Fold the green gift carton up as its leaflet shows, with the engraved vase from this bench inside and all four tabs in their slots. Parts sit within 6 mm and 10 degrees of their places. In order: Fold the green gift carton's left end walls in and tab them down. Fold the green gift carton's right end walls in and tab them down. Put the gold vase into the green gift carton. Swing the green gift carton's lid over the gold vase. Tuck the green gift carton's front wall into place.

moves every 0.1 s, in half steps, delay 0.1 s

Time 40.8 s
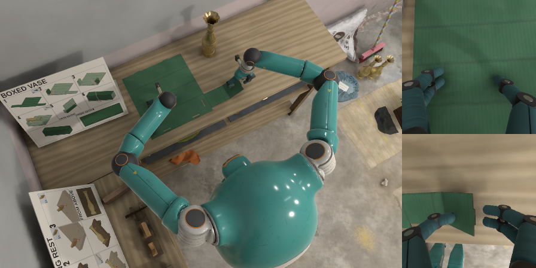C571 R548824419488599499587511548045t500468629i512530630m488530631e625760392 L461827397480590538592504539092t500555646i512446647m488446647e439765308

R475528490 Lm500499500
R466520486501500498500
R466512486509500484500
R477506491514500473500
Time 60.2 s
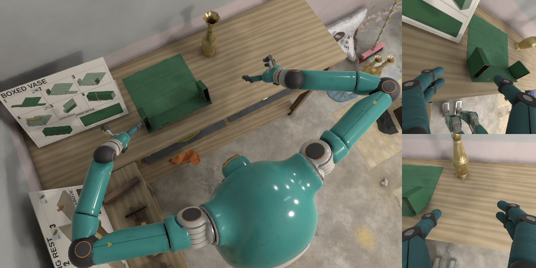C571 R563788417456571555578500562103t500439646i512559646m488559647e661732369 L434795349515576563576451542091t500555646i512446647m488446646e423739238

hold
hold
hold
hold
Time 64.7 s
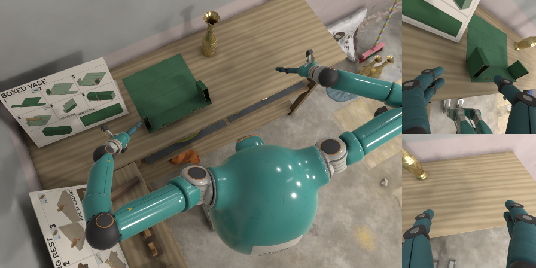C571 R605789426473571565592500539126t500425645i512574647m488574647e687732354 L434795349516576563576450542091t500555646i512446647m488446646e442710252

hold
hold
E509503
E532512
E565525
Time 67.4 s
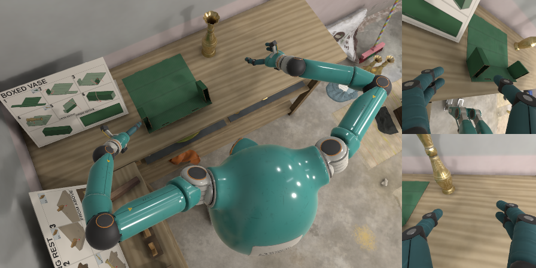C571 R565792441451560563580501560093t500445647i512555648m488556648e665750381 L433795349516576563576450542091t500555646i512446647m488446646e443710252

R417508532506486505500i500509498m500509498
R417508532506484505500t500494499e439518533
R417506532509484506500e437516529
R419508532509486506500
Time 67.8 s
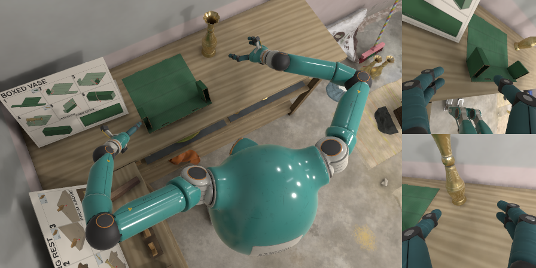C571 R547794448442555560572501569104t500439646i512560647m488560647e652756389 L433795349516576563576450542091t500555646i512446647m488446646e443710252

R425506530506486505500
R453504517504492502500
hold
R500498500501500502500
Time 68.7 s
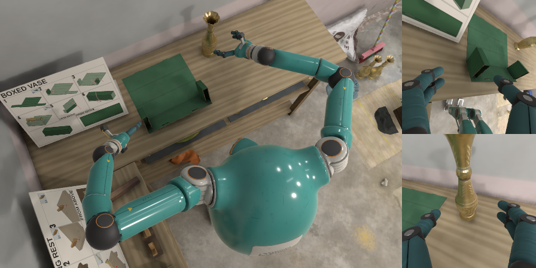C571 R531795453435550557566500576105t500438646i512560646m488561646e640759393 L433795349516576563576450542091t500555646i512446647m488446646e443710252

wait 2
R478522511
R456544525
R448552531500498500500
R452544533
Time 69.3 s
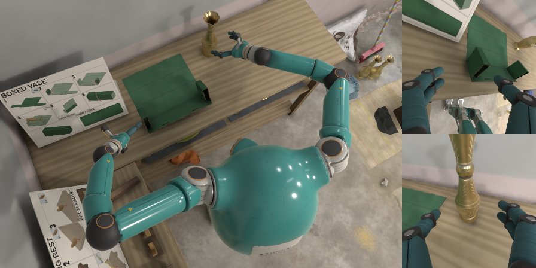C571 R527800456434550557565500576105t500438646i512560646m488561646e635762394 L434795349516576563576450542091t500555646i512446647m488446646e443710252

R459538533
R464534532
R469526528
R474518522
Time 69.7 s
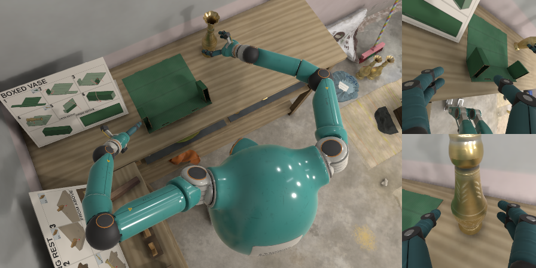C571 R517808463434550556565500576105t500438646i512560646m488561646e622766395 L434795349516576563576450542091t500555646i512446647m488446646e443710252

R487508512
hold
hold
R500502500t500506500i500495500m500495500
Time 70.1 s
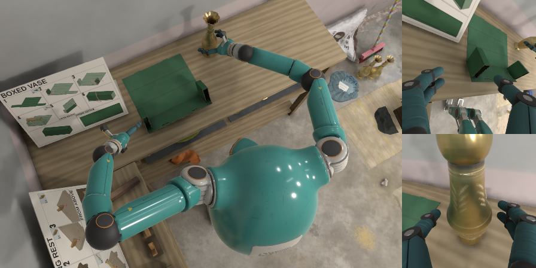C571 R514811466434550556565500576105t500438646i512560646m488561646e616767395 L433795349516576563576450542091t500555646i512446647m488446646e443710252

Rt500514500i500488500m500487500
Rt500512500i500488500m500487500
Ri500488500m500487500
Rt500503500i500488500m500488500
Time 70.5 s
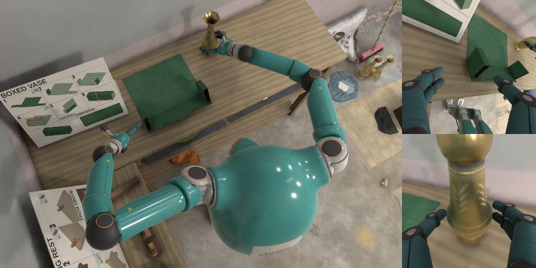C571 R513811466434550556565500576082t500450646i512549646m488549646e616767395 L433795349516576563576450542091t500555646i512446647m488446646e443710252

Rt500503500i500488500m500488500
Rt500506500i500488500m500488500
Rt500509500i500501500m500502500
Rt500498500i500499500m500499500
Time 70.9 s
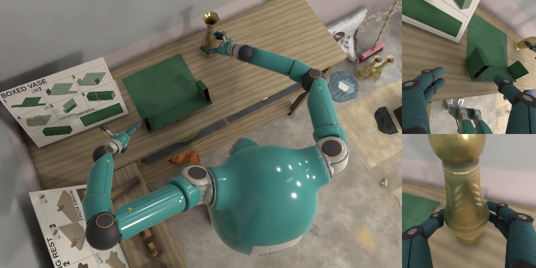C571 R514811466434550556565500576067t500453646i512537647m488537647e616767395 L434795349516576563576450542091t500555646i512446647m488446646e443710252

Rt500509500i500490499m500490499
Rt500521497i500479496m500478496
Rt500532493i500474494m500474494
hold
Rt500533492i500473493m500473493
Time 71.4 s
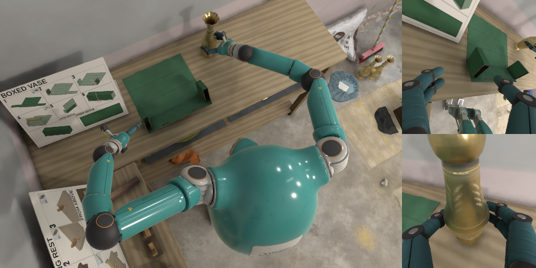C571 R514811466434550556565500576063t500456646i512536646m488536646e616767395 L433795349516576563576450542091t500555646i512446647m488446646e443710252

Rm500472493
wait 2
R496478495496504501500
R489460488490508503500
R476456481484514505500
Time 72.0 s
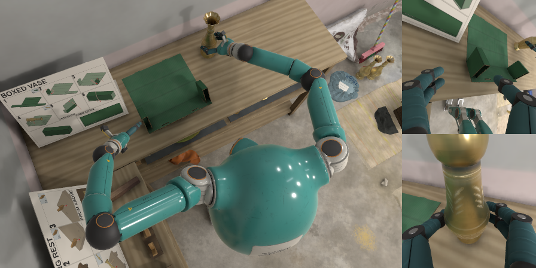C571 R513809465435551556566502575063t500456645i512536646m488536646e616766396 L433795349516576563576450542091t500555646i512446647m488446646e443710252

R470468473475520506500e471476501
R466476468470522507500
R469474471472524506500
R469482468471524504500
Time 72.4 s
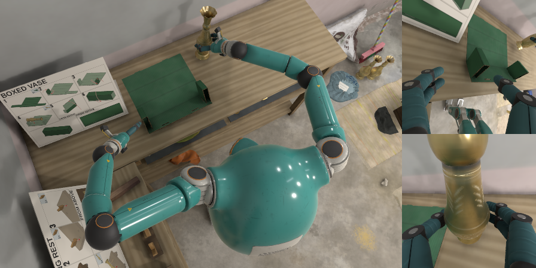C571 R507803459441559555576518562063t500456645i512536646m488536646e611761396 L433795349516576563576450542091t500555646i512446647m488446646e443710252

R467478469470524507500
R468478467470524507500
R468480464472522506500
R469482461472522506500
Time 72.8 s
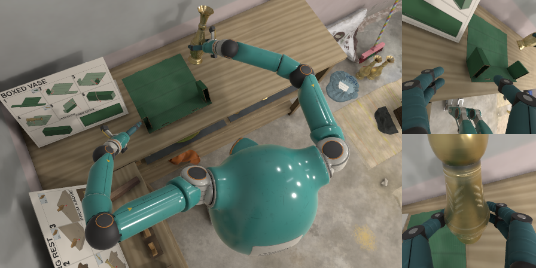C571 R500799452448569550585533542063t500456645i512536646m488536646e602759395 L433795349516576563576450542091t500555646i512446647m488446646e442710252

R471484457472522506500
R472486456472524506500
R471486451472524506500
R472488449472522506500
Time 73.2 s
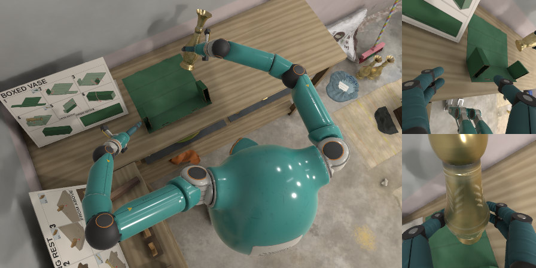C571 R494796442453577543588543518063t500456645i512536646m488536646e594756393 L433795349516576563576450542091t500555646i512446647m488446646e442710252

R474488445472522506500
R476492441470522507500
R475494439470522507500
R476494438472524506500
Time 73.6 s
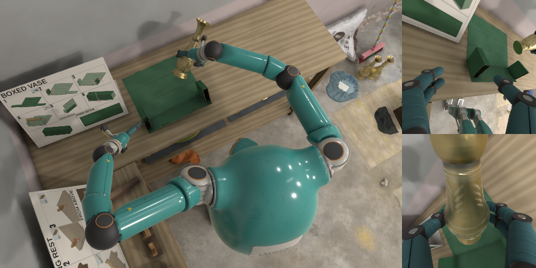C571 R489795430456584532587548493063t500456645i512536646m488536646e587754391 L433795349516576563576450542091t500555646i512446647m488446646e442710252

R476492438472522506500
R475494436472522506500
R475494439472522506500
R475492439472522506500
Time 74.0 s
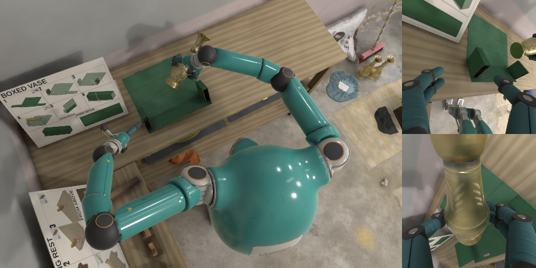C571 R484794417457588522583548471063t500456645i512536646m488536646e582754389 L433795349516576563576450542091t500555646i512446647m488446646e442710252

R476494438471522504500
R476494438470522507500
R477494440470524507500
R476494438472522506500
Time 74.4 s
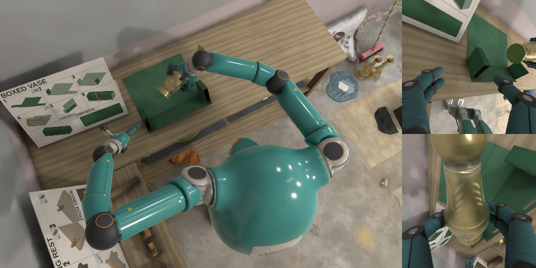C571 R478793402456589508572541444063t500456645i512536646m488536646e578756387 L433795349516576563576450542091t500555646i512446647m488446646e442710252

R476494438472522506500
R476496438472522506500
R478496437472522506500
R478496437471522504500
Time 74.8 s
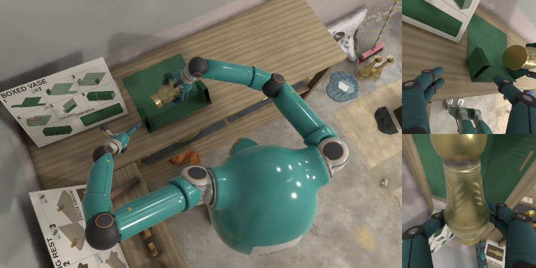C571 R473792388453588497559529425063t500456645i512536646m488536646e574758384 L433795349516576563576450542091t500555646i512446647m488446646e442710252

R480494443472520506500
R487494465484512505500
hold
hold
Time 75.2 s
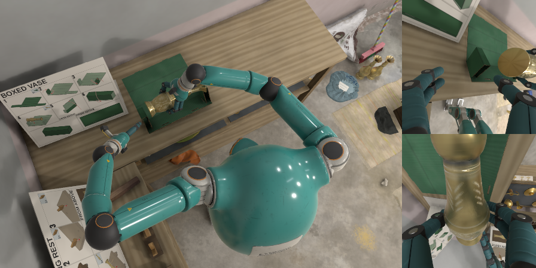C571 R470792378449585488549518415063t500456645i512536646m488536646e572761382 L433795349516576563576450542091t500555646i512446647m488446646e442710252

hold
hold
R503502498500502497500 L497516530
R504506495502502496500 L493532560
R502508496502500496500 L490538574500498500500
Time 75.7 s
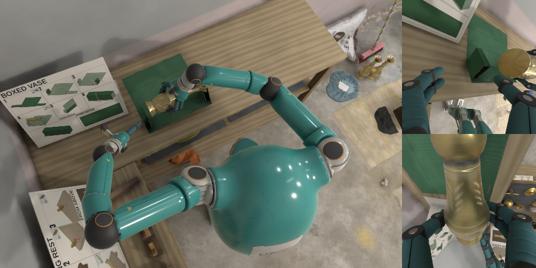C571 R470792378450586489549517414063t500456645i512536646m488536646e572761382 L433797351516576563576450542091t500555646i512446647m488446646e441710254

R502506496502500496500 L490538570
R504504495504500495500 L498540544
R504504495 L505540516
R504504495502500496500 L510532493
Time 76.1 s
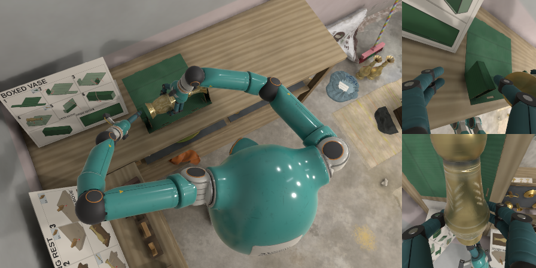C571 R470794377452587490549517415063t500456645i512536646m488536646e572761382 L432805365516576563575450542091t500555646i512446647m488446646e431717268

R504506495502500496500 L515526476
R504506495502500496500 L519518468
R504506495502500496500 L519514466
R504506495504500495500 L518514467
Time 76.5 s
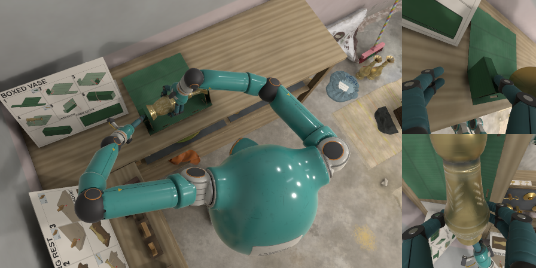C571 R471796376454589491549517415063t500456645i512536646m488536646e571762382 L434811361515576563575450542092t500556646i512446647m488446646e431717268

R504506495 L517516470
R502506496502500496500 L517516472
R503504498502500496500 L514516475
R502500496 L506510485t500499499
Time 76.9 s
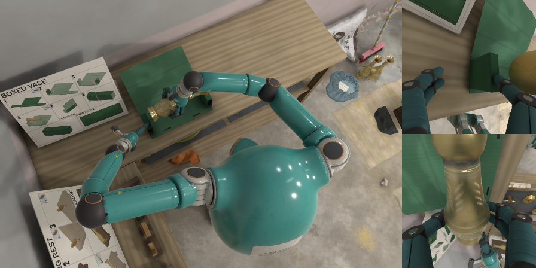C571 R472798375457590493550517415063t500456645i512536646m488536646e571762381 L438815355515576563575450542092t500556646i512446647m488446646e432717265

L504504495
hold
hold
R502516499500500497500 Lt500498501
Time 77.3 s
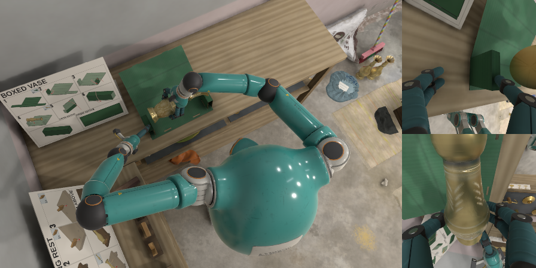C571 R472798375458590493550517415063t500456645i512536646m488536646e570762381 L439816353515576563575450542093t500556645i512446647m488446646e432717264

R502532496500498497500
R498532494 Lt500497501
R491520494500500503500
R490520493498500507500
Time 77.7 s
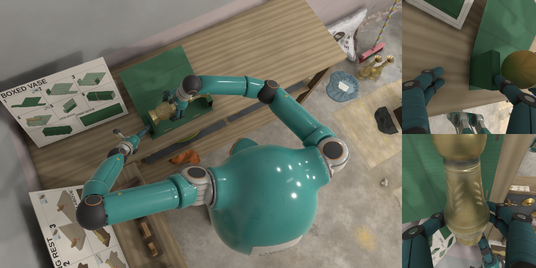C571 R472804374459591493551517416063t500456645i512536646m488536646e570764381 L439816353515576563575450542093t500556645i512446647m488446646e432717264

R492524493494500512500
R499528498494500512500 Lt500497501
R504534502496500511500
R504538502
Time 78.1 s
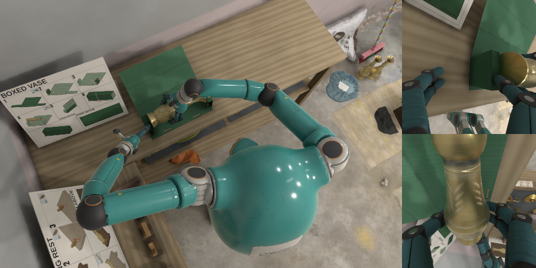C571 R470809373452587490549517415063t500456645i512536646m488536646e573770380 L440816353515576563575450542092t500556645i512446647m488446646e432717264

R504538502498500501500
R503534500 Lt500497500
R503530500
R502524499
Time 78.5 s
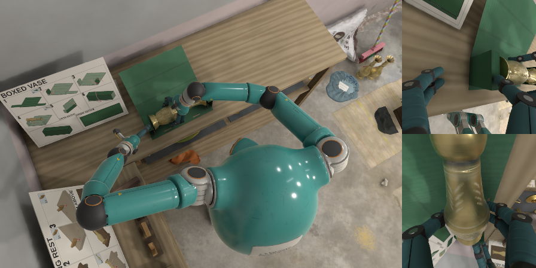C571 R471818373450586488549517414063t500456645i512536646m488536646e575776380 L440816353515576563575450542092t500556646i512446647m488446646e432717264

R502520499e501518494
R500510500
hold
Lt500496501
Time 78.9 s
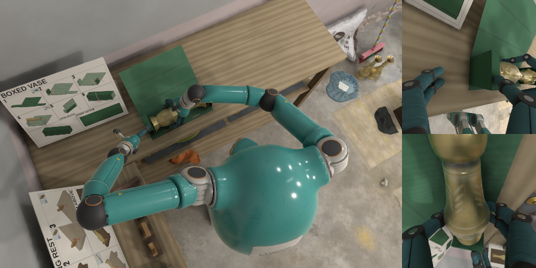C571 R471822373449585488549517415063t500456645i512536646m488536646e575779379 L440816353515576563575450542092t500556645i512446647m488446646e432717264

hold
R500498500
hold
hold
hold
Lt500496500
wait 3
Rt500531493i500474494m500473494
R500500500t500515498i500487498m500487498
Rt500499500i500500501m500500501
Rt500499500i500502500m500502500 Lt500497500
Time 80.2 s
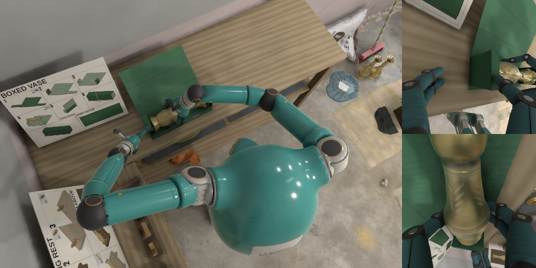C571 R471822373450586488549517414063t500456645i512536647m488536646e575779379 L440816353515576563575450542092t500555645i512446647m488446646e432717264

Rt500498500i500503500m500503500
Rt500497500i500503499m500503499
Rt500492500i500511500m500511500
Rt500489500i500515500m500514500
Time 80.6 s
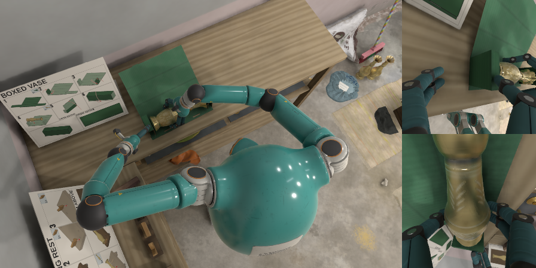C571 R471822373450586489549517415070t500453645i512540647m488540647e575779379 L440816353515576563575450542092t500555645i512446647m488446646e432717264

Rt500494500i500512500
Lt500497501
hold
hold
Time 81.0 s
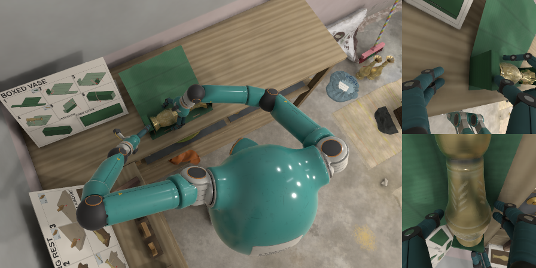C571 R471822373450586489549517415092t500444645i512554647m488553647e575779379 L440816353515576563575450542092t500555645i512446647m488446646e432717264

hold
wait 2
R508488501 L497484500
R521468504 L497452500t500496500
R529456509501498502500 L495436514495500504500t500499500
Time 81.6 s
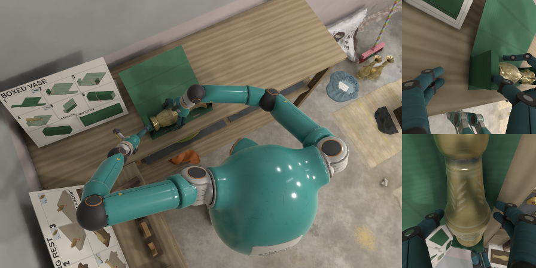C571 R471821373450586488549517415092t500445645i512554647m488554647e576779380 L439814353515576563575450542091t500554646i512446647m488446646e433717263

R530456507503496500500 L495442534492502509500t500502500e517460522
R529460509504494499500 L495454551488504514500e505474536
R527466510510486500500 L493462565485506516500e492492546
R527474510517480500500 L492470573483506518500e473522550
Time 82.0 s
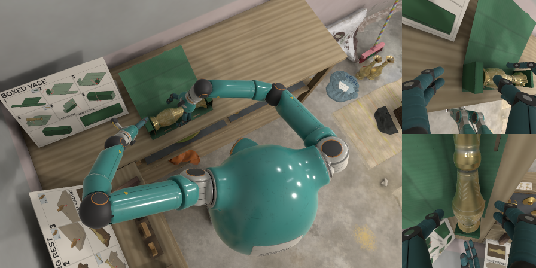C571 R478811375450586489551520416092t500445645i512554647m488554647e581775384 L439802359512580558579457544091t500554646i512446647m488446646e437709266

R524480509523478500500 L491472582483506520500e454560549
R523484510523478500500 L487468587485506524500e441598554
R524488512522476499500 L486468588483506525500e438634574
R523484510523476500500 L487466590483504525500e451642599
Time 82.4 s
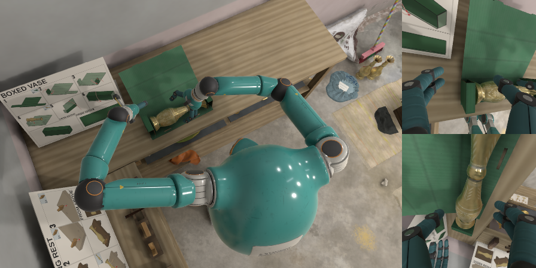C571 R484807377450587495563532429092t500445645i512554647m488554647e586772388 L437796376502588547586475544091t500555646i512446647m488446646e428721278

R524490509523476501500 L491474592481504522500e477624627
R526484511524474502500 L500476597483506520500
R527486513524474499500 L510486597483506518500
R527484513526474501500 L520490597488504514500e535528628
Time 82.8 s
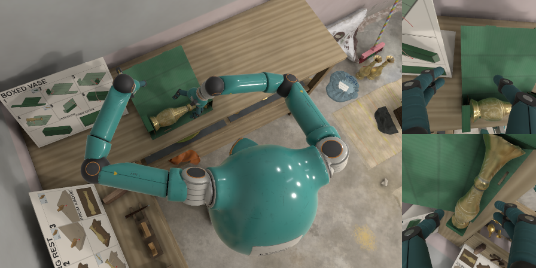C571 R489804380450586501574544449092t500445645i512554647m488554647e591768391 L434790395490593535590494543091t500555646i512446647m488446646e422747303

R528486511526472501500 L526500595492504509500e544514617
R527486510526472501500 L532508593494502505500
R526484511526474501500 L534510589
R527488513524474499500 L536514588498502501500
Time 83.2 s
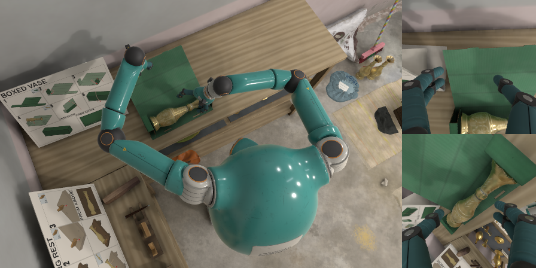C571 R495800383448585508581553475092t500445645i512554647m488554647e598765393 L439789416485595528591503541091t500555646i512446647m488446646e431752329

R527484513526472501500 L537514590499502498500
R528484511526472501500 L537514590499500498500
R528488511524474499500 L534512582
R531488515526474501500 L523506551
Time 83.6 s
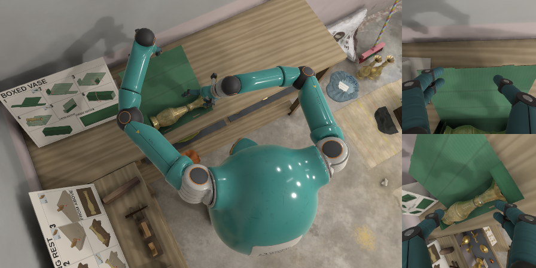C571 R500797386445582513583556502092t500445645i512554647m488554647e605761395 L447792435486596525591503541091t500555646i512446647m488446646e445753348

R534490515526474501500 L508502517
R543494518526472501500
R552498523524474499500 L497500500500500500500
R567514537517482500500
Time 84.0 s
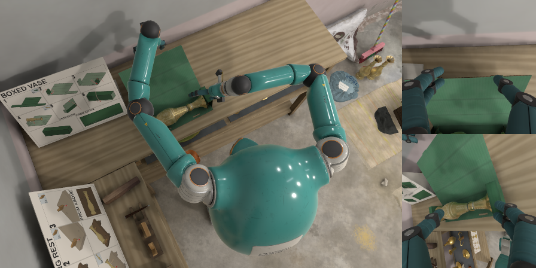C571 R508795389441578518579553530092t500445645i512554647m488554647e616759397 L450793442485596526591503541091t500555646i512446647m488446646e452752354

R575530541510490500500
R566546535
R549556526502498499500
R528564514
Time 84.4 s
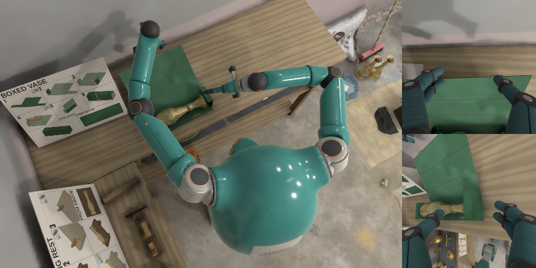C571 R523801397439577519576550542092t500445645i512554647m488554647e633762395 L449793442485596525591503541091t500555646i512446647m488446646e452752354

R512562506500500500500
R504540502
hold
hold
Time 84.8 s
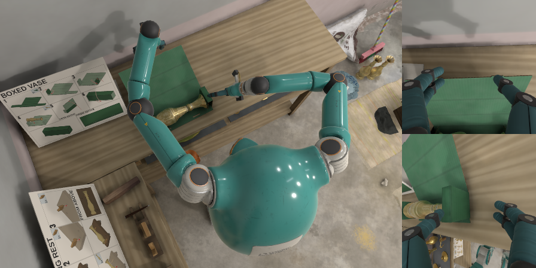C571 R526812400439576519575550543092t500445645i512554647m488554647e638768392 L449793442485596525591503541091t500555646i512446647m488446646e452752354

hold
R498510497 L504522515492502496500
R498518494 L506542528487504492500
R500520497 L506548525491502494500
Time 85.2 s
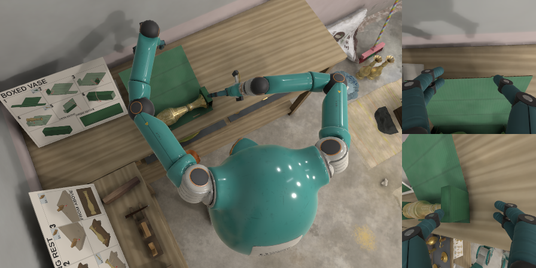C571 R526813399439577519576550543092t500445645i512554647m488554647e638769392 L449795443487596523592503540091t500555646i512446647m488446646e455752356

R502516499 L502544516494500499500
R500518497 L497544510497500500500
R502520499 L498542507
R504522499t500505501 L496544505
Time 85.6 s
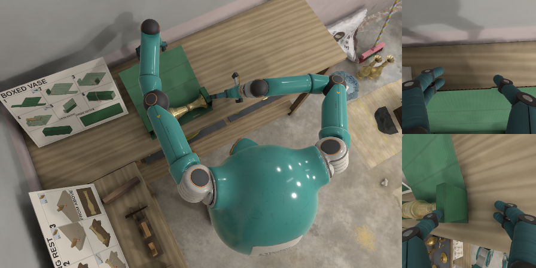C571 R526816399438576520575551542096t500441645i512554647m488554647e638771392 L450805447490598518592502539091t500555646i512446647m488446646e466753362

R504524499t500508502 L496538505
Rt500511502 L502516499
Rt500514502 L509496488t500501499
Rt500516502 L512480479
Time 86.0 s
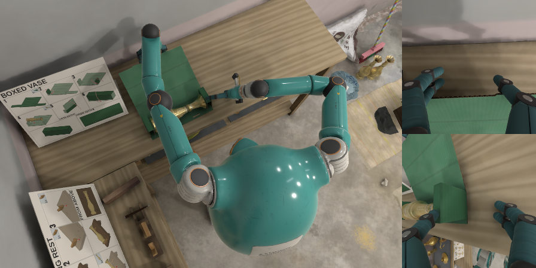C571 R526817399436575519574552542101t500436644i512554647m488554647e639773391 L450812448490598518592502540091t500554646i512446647m488446646e467756363

Rt500517503 L512472476
Rt500518503 L518464474t500502500
R504518502t500520503 L522460469t500502500
Rt500521502 L524456462
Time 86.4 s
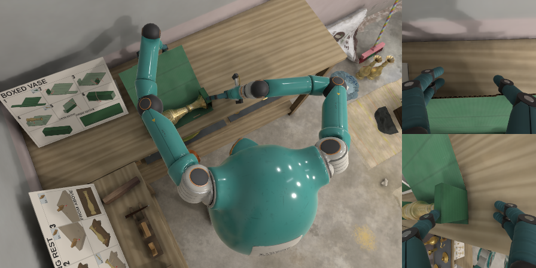C571 R526817399436574519573553542100t500437644i512554647m488554647e639773391 L452805444490598519591501541091t500554645i512446647m488446646e459755358

Rt500522502 L527454455t500502500
Rt500523502 L528450447501504504500
Rt500523502 L529452436502504503500
R505520504t500524502 L533458431
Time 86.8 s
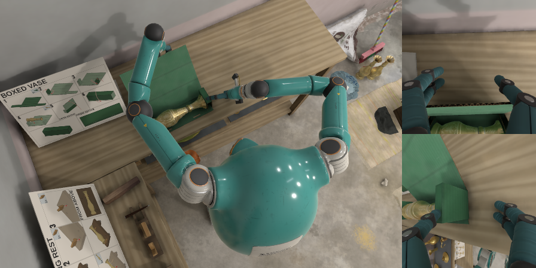C571 R526817398435574518573553543098t500439645i512554647m488554647e639773391 L456796436490598519591501541093t500556645i512446647m488446646e449753352

Rt500525501 L536464428500502503500e461498461
Rt500525501 L543476423497502502500e468500467
Rt500525501e491496504 L546494421494502499500t500498501e469488465
Rt500525501 L546508424e471488464
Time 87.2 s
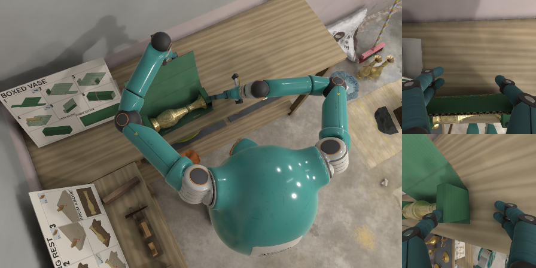C571 R525816398435574518573554543095t500441645i512554647m488554647e639773391 L465786419490597520592502540094t500557645i512446647m488446646e441752343

R508524504t500526500 L542518426
L541524427498502501500t500499500
Rt500525500 L541516427t500499500
R508526504 L539512431501500502500
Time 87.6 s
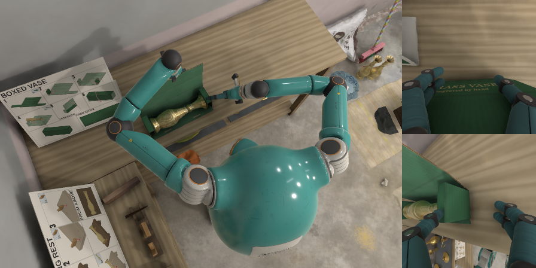C571 R525816398435574518573554543093t500444645i512554647m488554647e639772391 L474789403490598519592502539092t500555646i512446647m488446646e435752336

L537514435505500504500
Rt500524500 L533520443508500504500
R505522504 L527528453507502502500t500501500
R496502498t500524500 L519528468501502502500
